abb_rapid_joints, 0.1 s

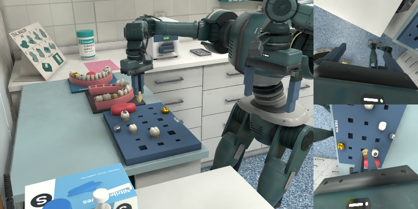R joints 95 37 -87 95 -85 95 -42, 482 -157 142, 0 1 -100, 98 18 0, 12. L joints 122 67 -97 108 -71 107 -137, 391 329 251, 0 0 -100, 0 -100 0, 110. Torso joints 417. Base. Camera 953 765 530, -47 -79 -40, -85 52 -3
T_ROB_R: MoveAbsJ [95.3,37.4,-86.9,95.1,-85.0,95.4,-42.2], vmax, fine, tool0;
T_ROB_R: g_MoveTo 12.3;
T_ROB_L: MoveAbsJ [122.1,67.2,-97.3,107.5,-70.9,107.3,-137.5], vmax, fine, tool0;
T_ROB_L: g_MoveTo 110.0;
Set_torso [417.0];
Set_base [0.0,0.0,0.0];

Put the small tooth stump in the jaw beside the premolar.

T_ROB_R: MoveAbsJ [94.9,46.1,-86.2,98.3,-85.1,96.8,-54.1], vmax, fine, tool0;
T_ROB_R: g_MoveTo 0.2;
